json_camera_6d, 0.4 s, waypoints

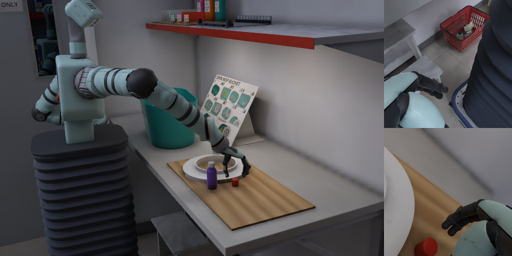R 154 162 1435, 4 96 29, 100 -6 6, 46, tips 12 10 104, 20 69 105, 5 68 106. L -440 160 2030, -35 90 -25, -89 -41 -20, 81, tips 13 10 103, 18 -89 104, 3 -90 105. Base. Camera 1501, -5 -95 -29
{"right": {"position": [0.154, 0.162, 1.435], "rotation": [-0.074, -0.289, 0.955, 0.996, -0.062, 0.059], "gripper": 0.046, "thumb": [0.012, 0.010, 0.104], "index": [0.020, 0.069, 0.105], "middle": [0.005, 0.068, 0.106]}, "left": {"position": [-0.440, 0.160, 2.030], "rotation": [0.286, -0.155, -0.945, -0.891, -0.407, -0.203], "gripper": 0.081, "thumb": [0.013, 0.010, 0.103], "index": [0.018, -0.089, 0.104], "middle": [0.003, -0.090, 0.105]}, "base": [0.000, 0.000, 0.000]}

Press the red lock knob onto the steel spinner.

{"right": {"position": [0.155, 0.161, 1.437], "rotation": [-0.073, -0.288, 0.955, 0.996, -0.063, 0.057], "gripper": 0.046, "thumb": [0.013, 0.010, 0.105], "index": [0.020, 0.069, 0.105], "middle": [0.005, 0.068, 0.106]}, "left": {"position": [-0.440, 0.160, 2.031], "rotation": [0.276, -0.161, -0.948, -0.894, -0.406, -0.191], "gripper": 0.081, "thumb": [0.013, 0.010, 0.103], "index": [0.018, -0.089, 0.104], "middle": [0.003, -0.090, 0.105]}, "base": [0.000, 0.000, 0.000]}
